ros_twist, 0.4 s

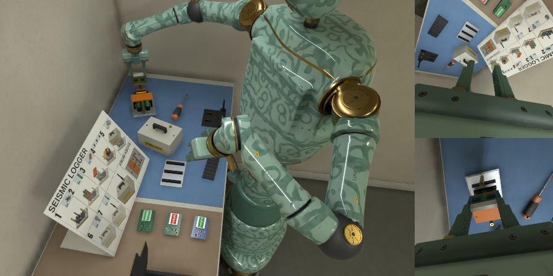R 398 -592 172, 0 1 -100, -99 16 0, 47. L 395 121 392, 23 -48 -85, 97 0 26, 34. Base. Camera 596 579 1040, -29 -59 -75, -92 40 5

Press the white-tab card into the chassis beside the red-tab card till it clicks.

right_twist: {linear: {x: 0.001, y: -0.003, z: -0.049}, angular: {x: 0.00, y: 0.00, z: 0.00}}
right_gripper: {position: 0.038}
left_twist: {linear: {x: 0.000, y: 0.000, z: 0.000}, angular: {x: 0.00, y: 0.00, z: 0.00}}
left_gripper: {position: 0.034}
cmd_vel: {linear: {x: 0.000, y: 0.000}, angular: {z: 0.000}}
